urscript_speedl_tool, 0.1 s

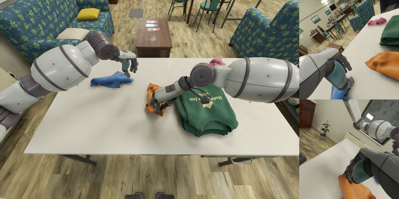R 48 513 302, -17 99 -2, -98 -17 -8, 0, tips 19 51 153, 31 62 155, 6 61 153. L -112 487 539, 1 100 1, -50 1 -86, 30, tips 21 -33 153, 30 -83 155, 5 -83 154. Base. Head 0 55. Camera 1423, 0 82 57, 100 0 0

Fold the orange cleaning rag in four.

speedl(in_tool([0.000, -0.003, 0.003, 0.00, 0.00, 0.00]), a=5) # right
rq_move(255) # right
set_thumb([0.000, 0.000, 0.000]) # right
set_index([0.000, 0.000, 0.000]) # right
set_middle([0.000, 0.000, 0.000]) # right
speedl(in_tool([0.000, 0.000, 0.000, -0.03, -0.03, 0.00]), a=5) # left
rq_move(191) # left
set_thumb([0.000, 0.000, 0.000]) # left
set_index([0.000, 0.000, 0.000]) # left
set_middle([0.000, 0.000, 0.000]) # left
set_base([0.000, 0.000, 0.00])
set_head([0.00, 0.00])
